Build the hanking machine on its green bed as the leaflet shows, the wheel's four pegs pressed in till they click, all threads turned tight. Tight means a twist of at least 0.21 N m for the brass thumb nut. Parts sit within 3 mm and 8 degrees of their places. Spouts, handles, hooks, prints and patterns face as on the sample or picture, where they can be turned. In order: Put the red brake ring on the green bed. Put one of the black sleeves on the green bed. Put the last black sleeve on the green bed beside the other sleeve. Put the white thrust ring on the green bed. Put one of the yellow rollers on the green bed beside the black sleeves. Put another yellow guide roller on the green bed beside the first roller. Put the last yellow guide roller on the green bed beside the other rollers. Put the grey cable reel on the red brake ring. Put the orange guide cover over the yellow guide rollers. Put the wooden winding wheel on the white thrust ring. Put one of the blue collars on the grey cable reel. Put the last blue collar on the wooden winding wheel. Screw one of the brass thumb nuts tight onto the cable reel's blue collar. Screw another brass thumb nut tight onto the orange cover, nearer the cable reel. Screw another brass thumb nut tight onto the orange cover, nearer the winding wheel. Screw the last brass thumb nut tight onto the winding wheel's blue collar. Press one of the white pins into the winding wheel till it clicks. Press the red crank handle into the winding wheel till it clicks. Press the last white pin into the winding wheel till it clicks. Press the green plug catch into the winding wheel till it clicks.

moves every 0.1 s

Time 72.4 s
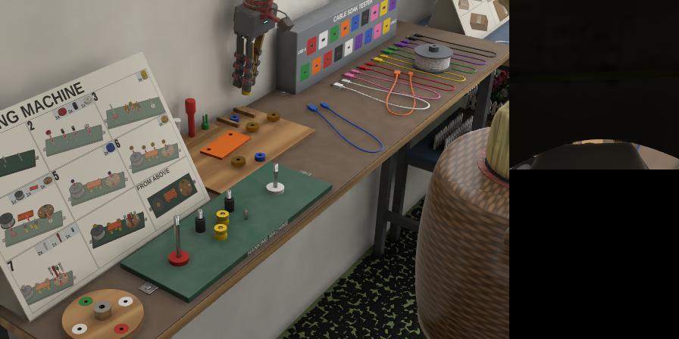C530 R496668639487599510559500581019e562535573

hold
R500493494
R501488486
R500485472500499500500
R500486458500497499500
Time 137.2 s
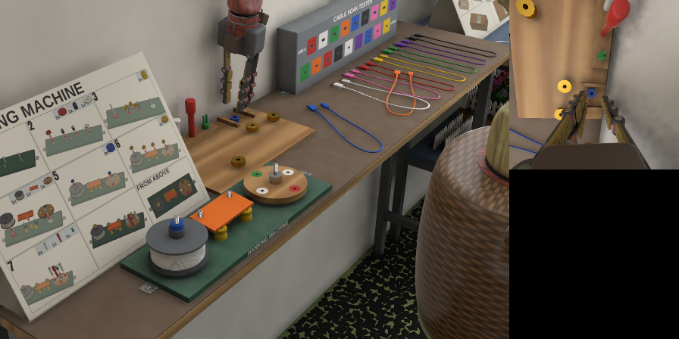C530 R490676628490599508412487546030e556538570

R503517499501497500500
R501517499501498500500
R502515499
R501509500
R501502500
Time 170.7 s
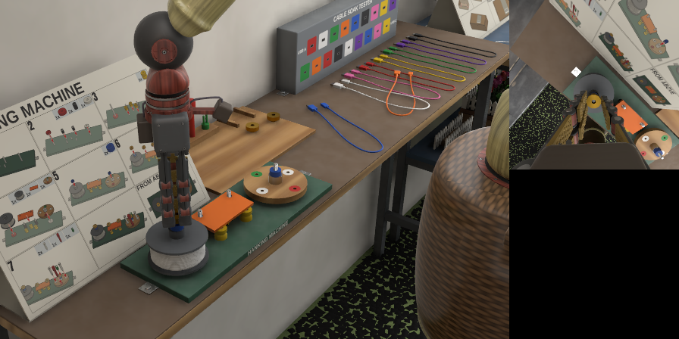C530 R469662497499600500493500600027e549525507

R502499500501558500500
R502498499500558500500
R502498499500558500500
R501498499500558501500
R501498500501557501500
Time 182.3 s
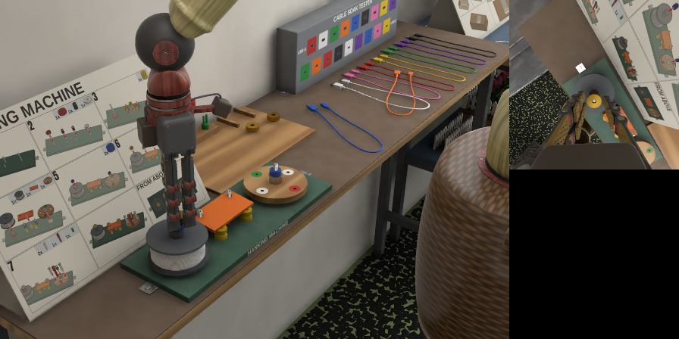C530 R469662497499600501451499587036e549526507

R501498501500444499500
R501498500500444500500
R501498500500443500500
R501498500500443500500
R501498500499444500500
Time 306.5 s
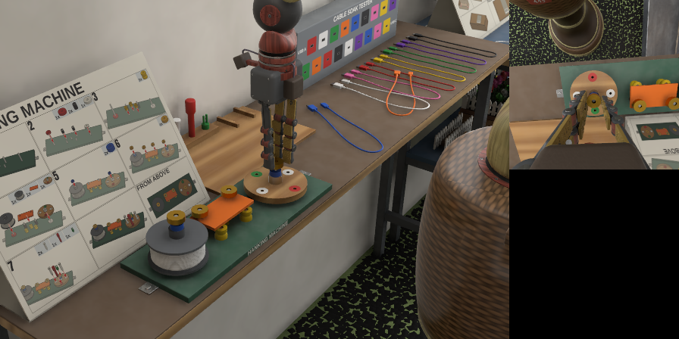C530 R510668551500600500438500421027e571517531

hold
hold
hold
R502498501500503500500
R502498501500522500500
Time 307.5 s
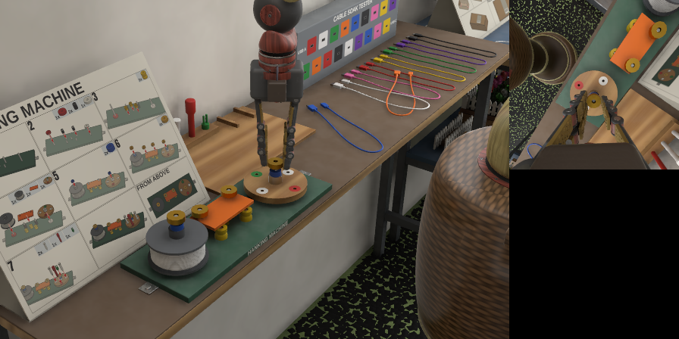C530 R510669551499600500401499511027e571517531

R502498501500558499500
R502498500500559499500
R502498500500559499500
R502498500500558499500
R502498500500558499500
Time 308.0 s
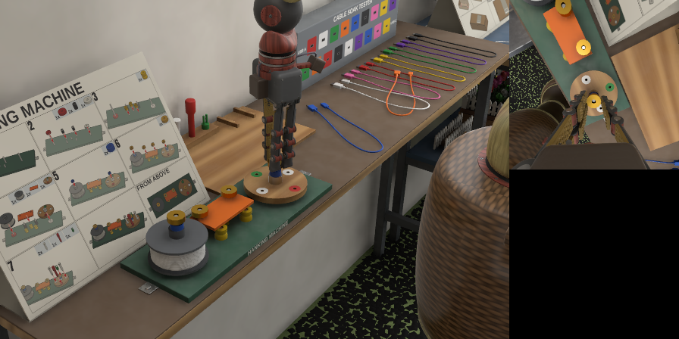C530 R510669551499600500459499591027e571517531

R502498500499558499500
R502498500499558499500
R502498500499558500500
R502498500500558500500
R502498500500558500500
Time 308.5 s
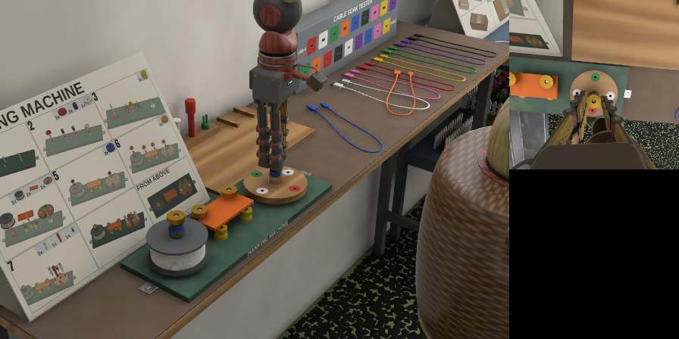C530 R510669551499600500557500582027e571517531

R502498500499557500500
R501498500500557500500
R501498500500558500500
R501498500500558500500
R501498500500558500500
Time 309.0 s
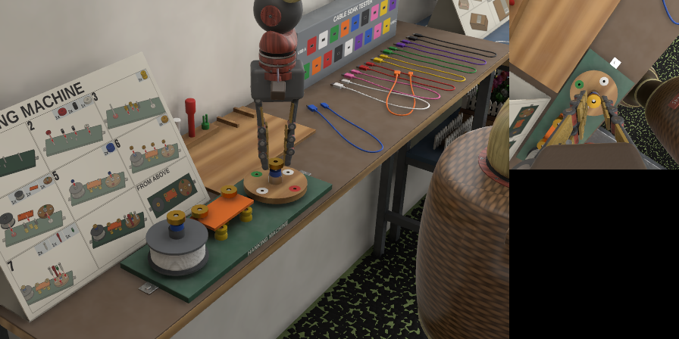C530 R510669551499600500600501494027e571517531

R501498501500558500500
R501498501500558500500
R501498501500558500500
R501498501500557500500
R501498501500557500500
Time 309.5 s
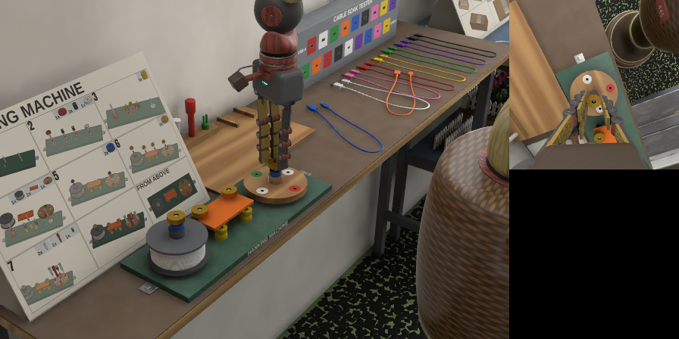C530 R510669551499600500547500412027e571517531

R501498501500558499500
R501498501500554499510
R502498501500535500509
hold
hold
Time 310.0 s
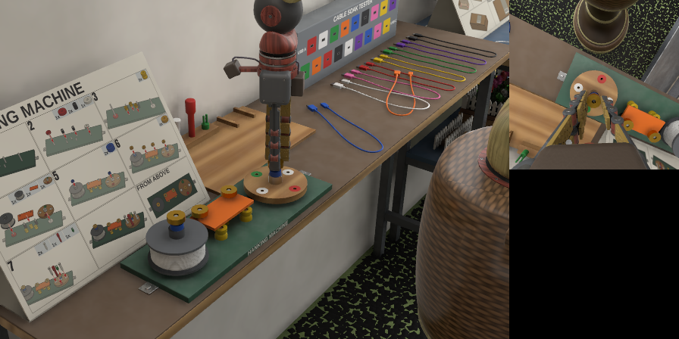C530 R510669551499600500486500401028e571517531

hold
hold
R501498500
hold
hold
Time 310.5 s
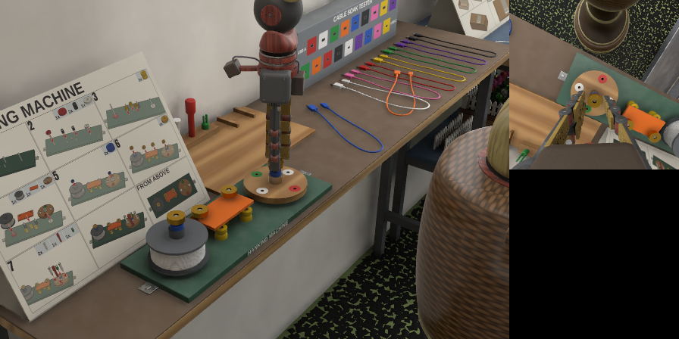C530 R510669551500600500487500401036e571517531

hold
R502499500500478500500
R502499500500455500500
R501499500499443500500
R501498501499443501500
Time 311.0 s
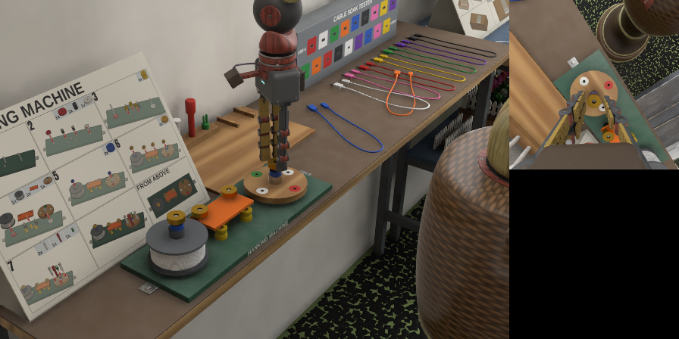C530 R510669551500600500546500411036e571517531

R501498501500443501500
R502498501500442501500
R501498500500442500500
R501498500500442500500
R501499500500442500500
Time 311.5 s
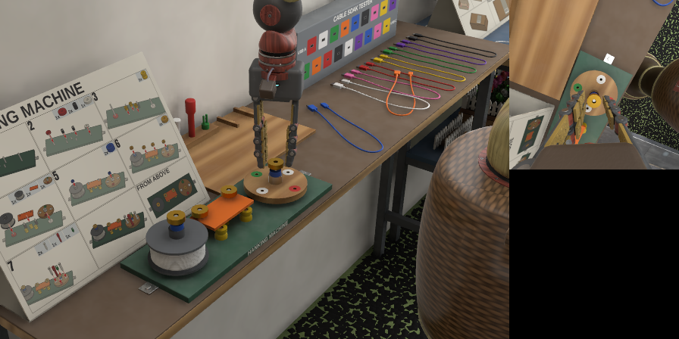C530 R510669551500600500600500494036e571517531

R501499500500442501500
R501499500499443501500
R501498500500443500500
R501498501500443500500
R501498500500442500500
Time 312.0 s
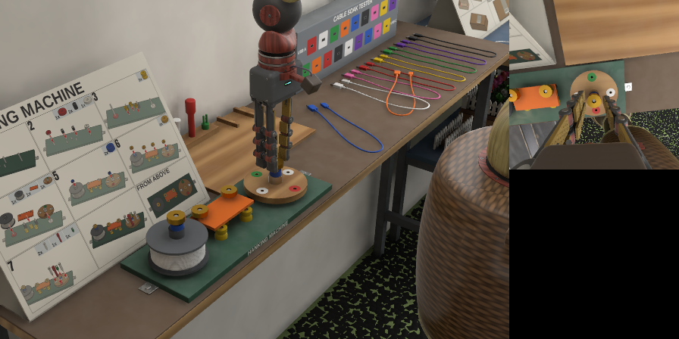C530 R510669551500600500557500582036e571517531

R501499500500442501500
R501499500500442501500
R502498500500443500500
R502498500500443500500
R501498500500442500500
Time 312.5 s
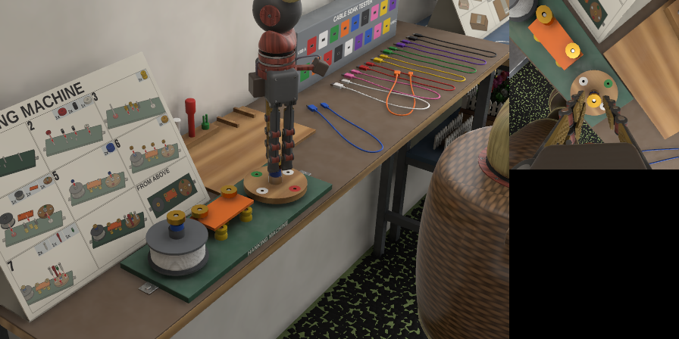C530 R510669551500600500459500591036e571517531

R501499500500442501500
R501498500499442501500
R502498500500443500500
R502498500500443500500
R502499500500442501500
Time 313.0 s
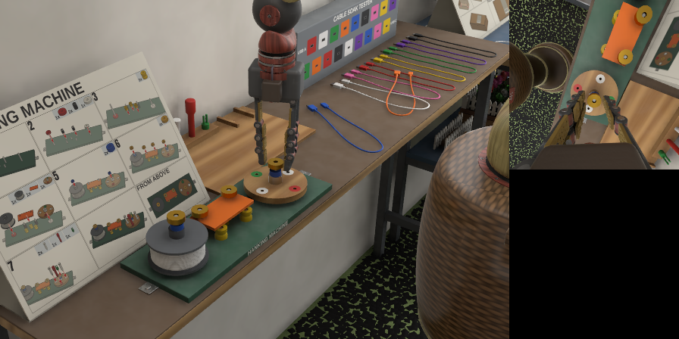C530 R510669551500600500401500512036e571517531

R502499500500442501500
R502498501500442501500
R502498500500443500500
R501498500500446500500
R501499500500465500500
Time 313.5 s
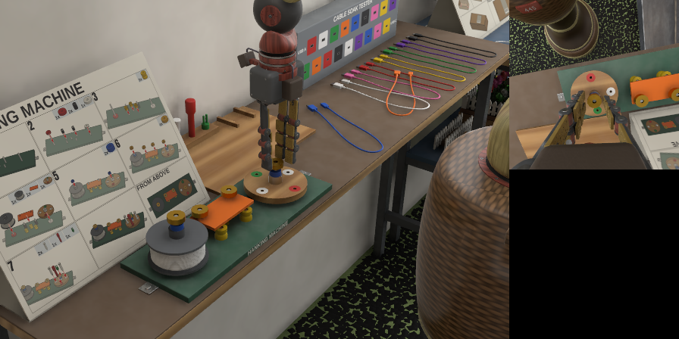C530 R510669551500600500435500424036e571517531

hold
hold
R502498500500500500464
hold
hold
hold
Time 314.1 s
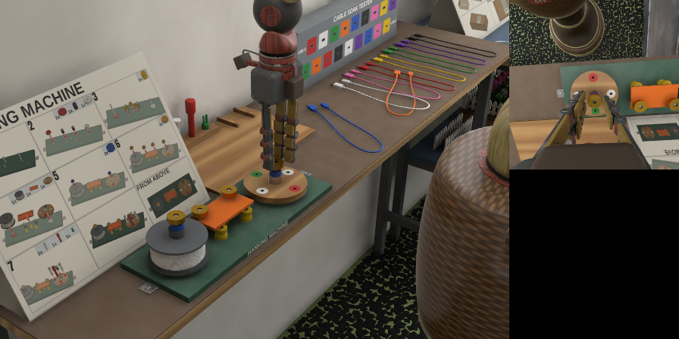C530 R510669551500600500439500421032e571517531

hold
hold
hold
hold
R501498501500504501500
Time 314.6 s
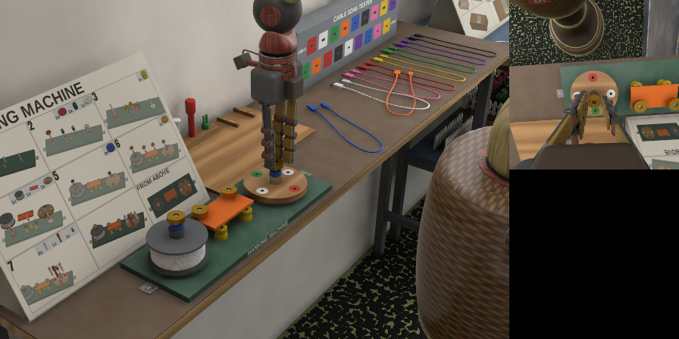C530 R510669551500600500438500421027e571517531

R501498501500523500500
R501498501500544500500
R501498501500555500500
R501498501500557500500
R501498501500558500500
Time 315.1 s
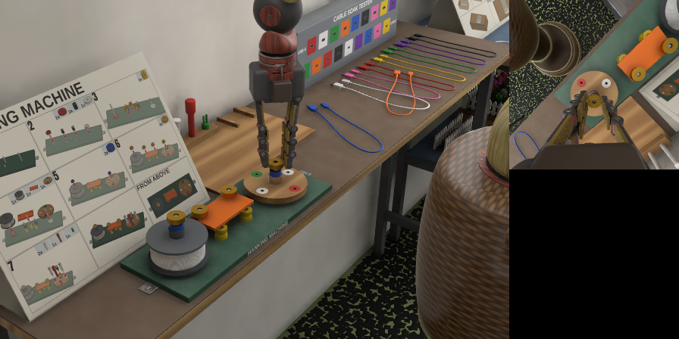C530 R510669551499600500400499491027e571517531

R501498501500558500500
R501498501500558499500
R501498501500558499500
R502498501500558499500
R502498501500558499500
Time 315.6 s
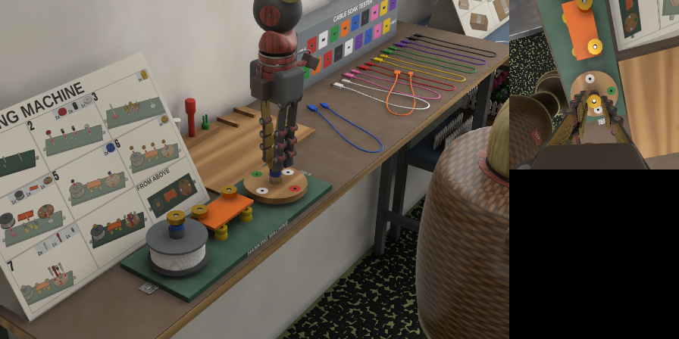C530 R510669551499600500441500581027e571517531

R502498501500558499500
R502498501500558499500
R502498501500557499500
R502498501500557499500
R502498501500558499500
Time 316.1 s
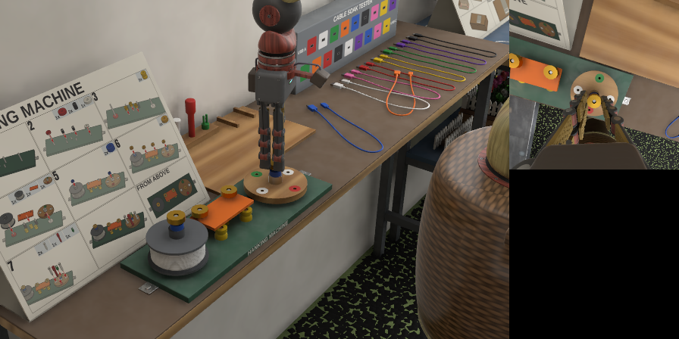C530 R510669551499600500539500592027e571517531

R502498501500558500500
R502498501500558500500
R502498500500558499500
R502498500500558499500
R502498500500557500500
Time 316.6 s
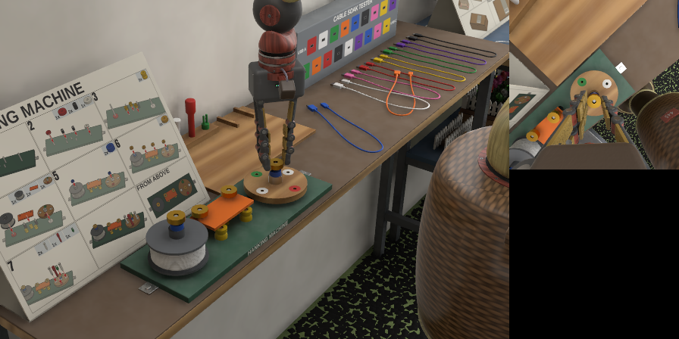C530 R510669552499600499599501514027e571517531

R502498500500557500500
R502498500500558499500
R502498500500558499500
R502498500500558499500
R502499500500558499500
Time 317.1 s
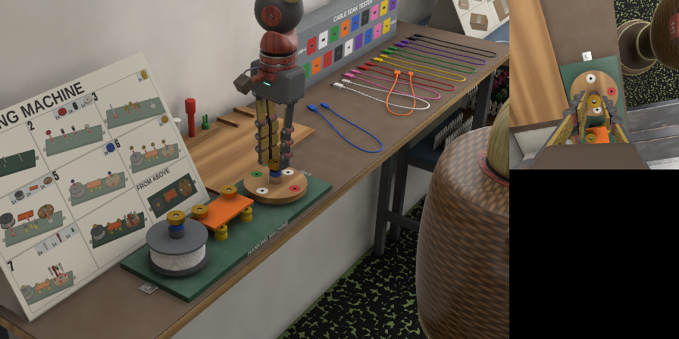C530 R510669551499600500563500422027e571517531

R501499500500558499500
R501498500500557499500
R501498500500553500510
R501498500500535500509
hold
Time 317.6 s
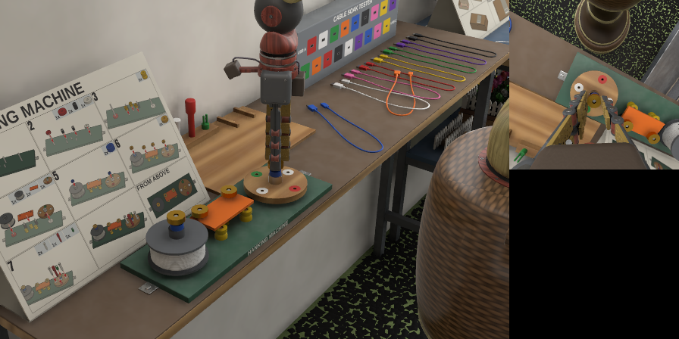C530 R510669551499600500487500401027e571517531

hold
hold
hold
hold
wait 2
R502499501500478500500
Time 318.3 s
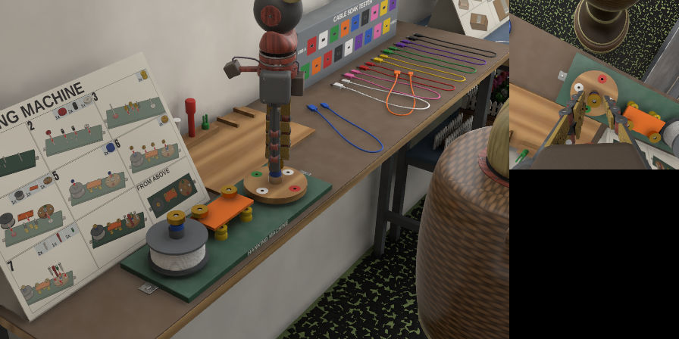C530 R510669551500600500487500401036e571517531

R502499501500456500500
R501499500500445500500
R501498500499444501500
R501498500499443501500
R502498501500443501500
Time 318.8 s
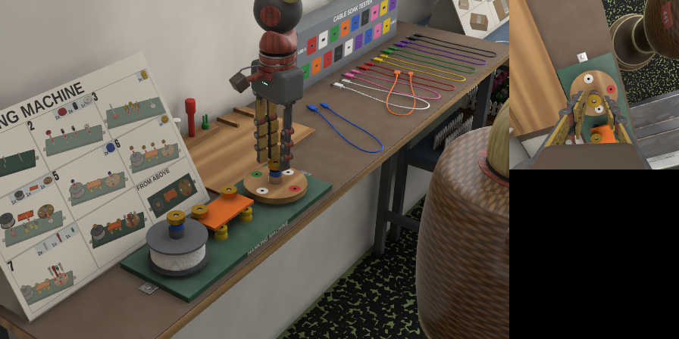C530 R510669551499600499569500428036e571517531

R501499501500444500500
R501499500500444500500
R500498500500444500500
R501498500500443501500
R501498500500443501500
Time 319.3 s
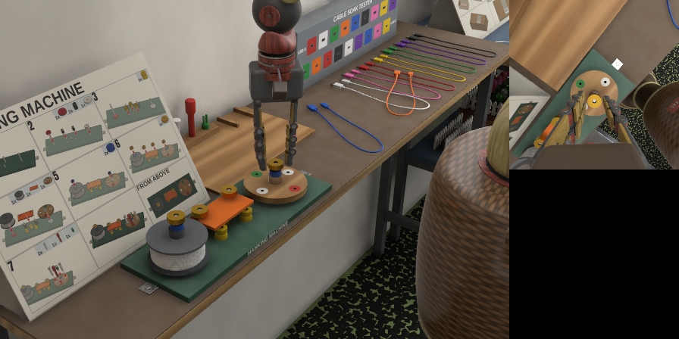C530 R510669551500600500598500520036e571517531

R502499500500444500500
R501499500500444500500
R501499500499444500500
R501498500499444500500
R502498501500444501500
